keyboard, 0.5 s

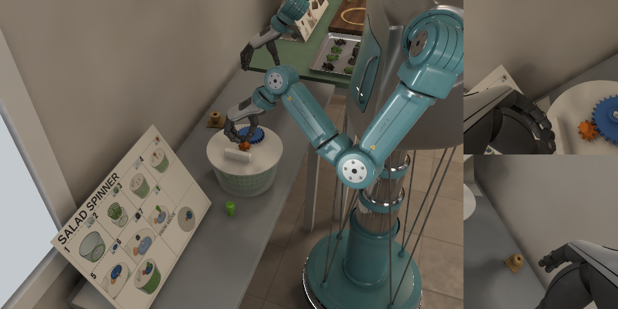R 53 789 1327, 1 100 0, -100 1 6, 94, tips 15 -8 124, 24 101 126, 6 101 125. L -17 802 973, 0 100 0, 100 0 -6, 12, tips 15 -33 124, 24 -60 125, 6 -59 124. Base. Camera 1006, -4 66 75, 100 6 0

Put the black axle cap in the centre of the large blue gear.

R> x1 L> d21 f16 w85 x12
